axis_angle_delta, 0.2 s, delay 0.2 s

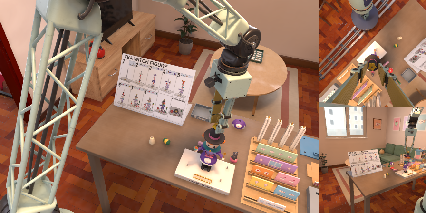R 569 -384 306, 0 0 -100, 81 59 0, 44. Camera -125 -415 956, 70 27 -66, 38 -92 3

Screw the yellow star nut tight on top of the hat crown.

position: 0.0 0.0 0.0; gripper: 2.2
